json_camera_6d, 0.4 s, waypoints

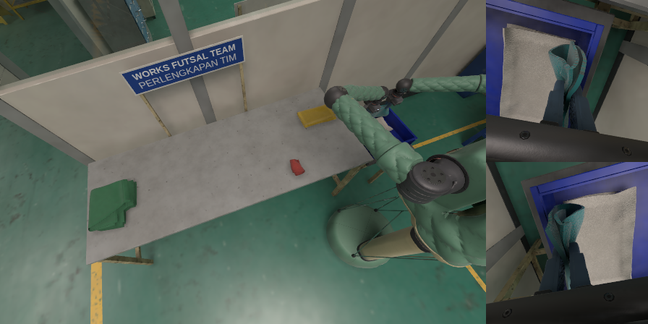R 1062 -414 1563, 7 41 91, 33 85 -40, 8. L 903 -358 1550, 7 41 91, -33 -85 41, 10. Base. Camera 2160, -9 -46 -88
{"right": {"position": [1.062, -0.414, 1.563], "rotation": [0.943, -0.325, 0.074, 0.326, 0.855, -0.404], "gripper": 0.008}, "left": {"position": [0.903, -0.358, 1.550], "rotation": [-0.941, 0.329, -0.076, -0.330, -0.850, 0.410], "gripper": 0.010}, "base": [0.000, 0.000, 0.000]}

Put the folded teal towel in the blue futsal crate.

{"right": {"position": [1.092, -0.315, 1.591], "rotation": [0.942, -0.325, 0.078, 0.334, 0.919, -0.209], "gripper": 0.004}, "left": {"position": [0.934, -0.259, 1.578], "rotation": [-0.942, 0.329, -0.073, -0.337, -0.918, 0.208], "gripper": 0.005}, "base": [0.000, 0.000, 0.000]}
